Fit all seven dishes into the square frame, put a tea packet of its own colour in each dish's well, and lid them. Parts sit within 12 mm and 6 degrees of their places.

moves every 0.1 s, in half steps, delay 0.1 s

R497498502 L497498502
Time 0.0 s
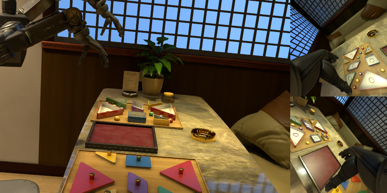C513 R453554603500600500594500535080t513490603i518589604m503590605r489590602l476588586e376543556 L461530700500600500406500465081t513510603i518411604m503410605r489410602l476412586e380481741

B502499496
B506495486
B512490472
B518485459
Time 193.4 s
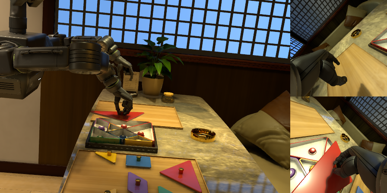C513 R487602609497600508596501529007t513528604i520547605m505549605r491536547l482535543e460537525 L483584692510599500401510498025t512487604i513434605m505463562r492466555l482467550e388550725

R517516628503546498500
R513526607503540498500
R508538570503528498500
R504544537
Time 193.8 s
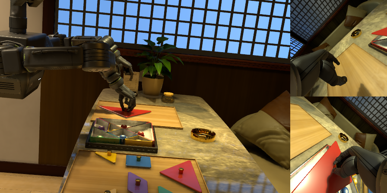C513 R490606628499600510600500506007t513528604i520547605m505549605r491536547l482535543e462541548 L483584693510599500401510498025t512487604i513434605m505463562r492466555l482467550e388550725

R501540513
R500530504
R498516501
hold
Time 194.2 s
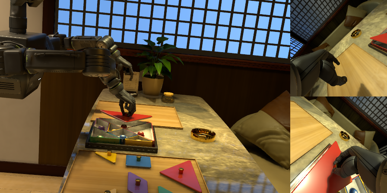C513 R490612630500599511600500504007t513528604i520547605m505549605r491536547l482535543e462545552 L483584692510599500401510498025t512487604i513434605m505463562r492466555l482467550e388550725

hold
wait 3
R500496496
R499496494
hold
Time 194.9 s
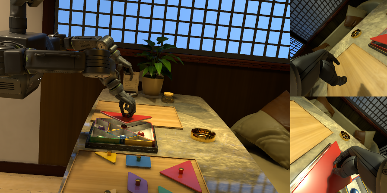C513 R490612630500599510600500504007t513528604i520547605m505549605r491536547l482535543e462546551 L483584692510599500401510498025t512487604i513434605m505463562r492466555l482467550e388550725

hold
hold
hold
R493506504499502498500
R490514511500502496500
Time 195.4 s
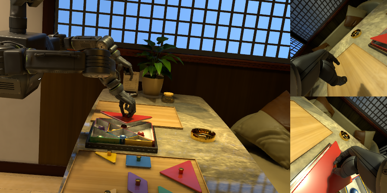C513 R490612630500599510600500504007t513528604i520547605m505549605r491536547l482535543e462546551 L483584692510599500401510498025t512487604i513434605m505463562r492466555l482467550e388550725

R489520516e499530522
R489520516500500496500e498540520
R491520512t500514495e498540513
R493518504501500497500e499534505
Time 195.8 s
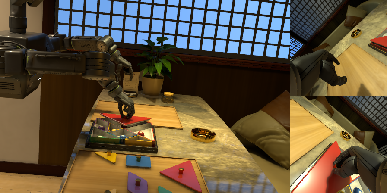C513 R489615632502600510600498503007t513528604i520547605m505549605r491536547l482535543e462551554 L483584692510599500401510498025t512487604i513434605m505463562r492466555l482467550e388550725

R496512493
R498506485
R499502487499500498500
R498502492496500500500e499518498
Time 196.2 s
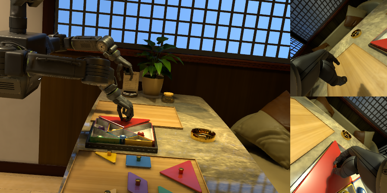C513 R489618632503599510600497503007t513528604i520547605m505549605r491536547l482535543e462554553 L483584692510599500401510498025t512487604i513434605m505463562r492466555l482467550e388550725

R499504498495500499500e498524504
R498506501496500500500e497524507
R499502498497500499500e498516508
Re499510505
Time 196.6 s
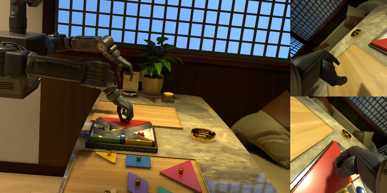C513 R489619632503600507600497503007t513528604i520547605m505549605r491536547l482535543e462557554 L483584692510599500401510498025t512487604i513434605m505463562r492466555l482467550e388550725

R499500498
hold
R499500498500500500500
hold
Rt500507498i499496499m500497499
Rt500499500i500499500m500499500
Ri500501500m500501500e499514498
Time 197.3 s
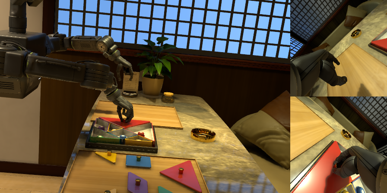C513 R489619632503600506600497503008t513528604i520547606m505549605r491536547l482535543e462557554 L483584692510599500401510498025t512487604i513434605m505463562r492466555l482467550e388549725

Rt500499500i500502500m500502500
Rt500499500i500503500m500503500
Rt500497500i500503500m500503500
Rt500491500i500510500m500510500r500500501l500500502
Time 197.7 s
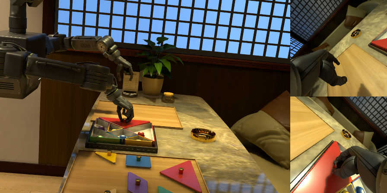C513 R489619632503600506600497503011t513526604i520550606m505551605r491536547l482535543e461559553 L483584692510599500401510498025t512487604i513434605m505463562r492466555l482467550e388550725

Rt500483500i500514500m500514500r500498505l500499502
Rt500483499r500499504l501498505
Rt500485499m501505500l500499503
Rr500500502
